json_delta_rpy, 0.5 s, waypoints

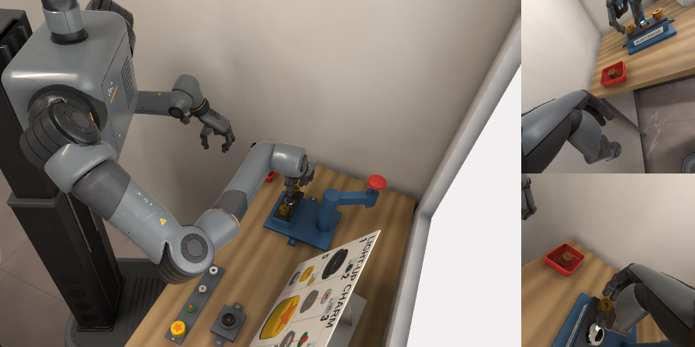R 551 31 84, 1 -1 -100, 52 86 0, 31, tips 17 23 123, 26 70 125, 6 71 124, -13 40 66. L 314 236 44, -10 -1 -99, -99 -5 10, 40, tips 17 -18 123, 26 -75 124, 6 -75 125, -13 -40 67. Base. Camera 386 -759 932, 6 70 -71, 100 -2 6

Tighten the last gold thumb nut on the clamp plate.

{"right": {"position": {"x": 3.1, "y": -1.0, "z": -4.5}, "rotation": {"roll": 0.0, "pitch": 0.4, "yaw": 56.7}, "grip": 0.33, "thumb": {"thumb_x": 0.1, "thumb_y": -0.2, "thumb_z": 0.0}, "index": {"index_x": 0.6, "index_y": 0.6, "index_z": -0.4}, "middle": {"middle_x": 0.0, "middle_y": 0.7, "middle_z": 0.6}, "ring": {"ring_x": -0.2, "ring_y": -0.3, "ring_z": -0.6}}, "left": {"position": {"x": 0.0, "y": 0.3, "z": -0.1}, "thumb": {"thumb_x": 0.1, "thumb_y": 0.1, "thumb_z": 0.0}, "index": {"index_x": -0.2, "index_y": 0.3, "index_z": 0.0}, "ring": {"ring_x": -0.1, "ring_y": -0.3, "ring_z": -0.8}}}
